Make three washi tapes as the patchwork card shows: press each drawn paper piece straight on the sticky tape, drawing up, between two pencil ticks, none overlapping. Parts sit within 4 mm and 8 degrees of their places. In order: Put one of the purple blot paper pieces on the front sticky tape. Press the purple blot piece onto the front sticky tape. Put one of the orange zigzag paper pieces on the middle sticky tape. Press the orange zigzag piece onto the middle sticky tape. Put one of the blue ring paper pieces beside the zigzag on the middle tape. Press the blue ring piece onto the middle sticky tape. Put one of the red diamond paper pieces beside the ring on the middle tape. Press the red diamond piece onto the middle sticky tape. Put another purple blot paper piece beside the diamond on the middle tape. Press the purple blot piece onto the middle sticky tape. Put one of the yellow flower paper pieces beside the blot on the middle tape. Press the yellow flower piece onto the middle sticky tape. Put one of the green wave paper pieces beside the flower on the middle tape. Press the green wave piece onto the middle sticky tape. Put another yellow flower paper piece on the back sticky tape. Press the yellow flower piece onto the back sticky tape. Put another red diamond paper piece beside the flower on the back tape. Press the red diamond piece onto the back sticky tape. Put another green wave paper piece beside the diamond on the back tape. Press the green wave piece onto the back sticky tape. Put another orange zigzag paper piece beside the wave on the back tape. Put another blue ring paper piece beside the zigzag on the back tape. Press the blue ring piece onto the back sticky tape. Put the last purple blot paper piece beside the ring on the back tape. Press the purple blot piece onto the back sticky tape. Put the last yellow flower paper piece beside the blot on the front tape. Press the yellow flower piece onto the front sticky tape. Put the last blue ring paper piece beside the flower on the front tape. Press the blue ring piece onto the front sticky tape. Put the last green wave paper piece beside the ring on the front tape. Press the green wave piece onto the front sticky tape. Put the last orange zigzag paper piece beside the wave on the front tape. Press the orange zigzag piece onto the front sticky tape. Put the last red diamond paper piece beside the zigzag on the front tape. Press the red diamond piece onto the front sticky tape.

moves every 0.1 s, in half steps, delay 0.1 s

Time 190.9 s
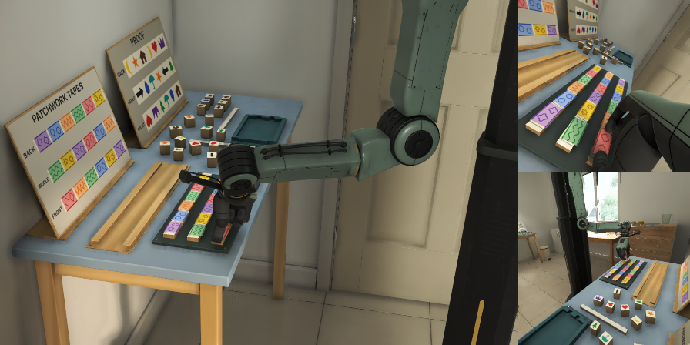C526 R484694562483598504521499598020t522528629i523583630m508552583r487550574e575629549

hold
R500502500
hold
hold
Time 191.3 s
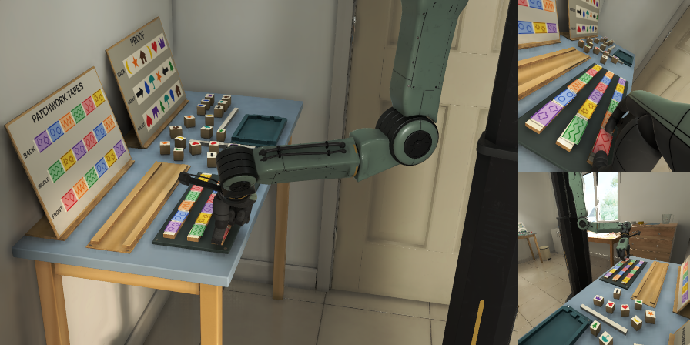C526 R484694562483598504521499598020t522529628i523584630m508552583r487550574e575629549

Rt500501500i500499500
Rt501500500i500499500
Rt500499500i500501500
hold
Rt500498500i500502500
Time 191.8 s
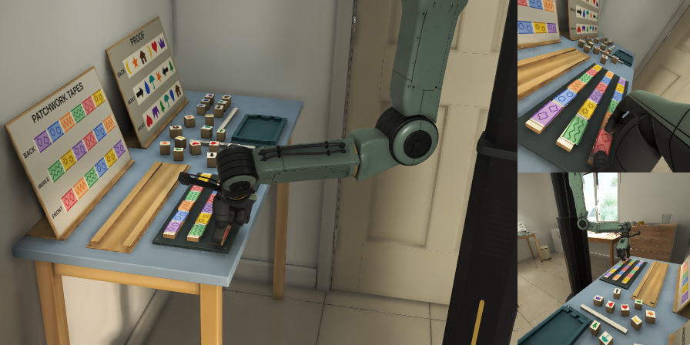C526 R484694562483598504521499598021t522528628i523584630m508552583r487550574e575629549

Rt500498500i500502500
Rt500496500i500504500
Ri499504500
hold
